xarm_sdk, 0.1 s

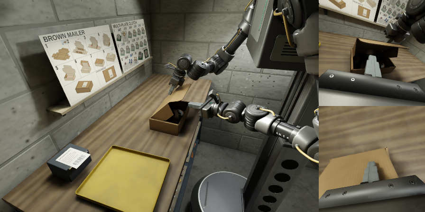R 490 -114 157, 37 -1 -93, -3 -100 0, 0. L 337 41 186, 89 -39 -22, -39 -92 8, 0. Base. Camera 245 743 604, 30 -80 -52, -94 -33 -3
right.set_servo_cartesian([489.7, -113.8, 157.1, 179.9, -22.0, -1.8])
right.set_gripper_position(0)
left.set_servo_cartesian([337.5, 40.5, 186.0, 159.8, -76.3, -3.2])
left.set_gripper_position(0)
base.move(0.0, 0.0, 0.0)

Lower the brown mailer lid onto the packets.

right.set_servo_cartesian([489.4, -114.5, 156.8, 180.0, -21.9, -1.9])
right.set_gripper_position(3)
left.set_servo_cartesian([350.7, 4.0, 234.1, 156.6, -74.7, -2.6])
base.move(-0.1, 0.0, 0.0)
